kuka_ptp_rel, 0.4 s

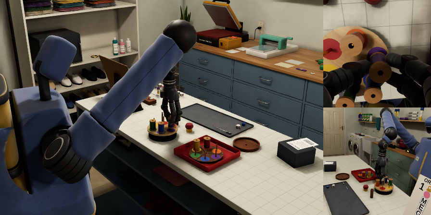R joints 131 -1 -114 99 -62 36 -86, 652 192 102, 1 -5 -100, 10 -99 5, 19, tips 0 -20 175, 15 21 177, -15 21 177. Torso joints 462. Camera -105 -1404 899, 38 84 -38, 91 -41 -2

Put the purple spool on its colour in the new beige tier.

PTP_REL {A1 -0.70, A2 -0.02, A3 -0.16, A4 0.41, A5 0.27, A6 -0.92, A7 0.41}
GRIP(22.6)
SET_thumb({thumb_x 0.0, thumb_y -14.2, thumb_z 4.4})
SET_index({index_x 0.0, index_y 10.5, index_z 2.7})
SET_middle({middle_x 0.0, middle_y 12.4, middle_z 3.6})
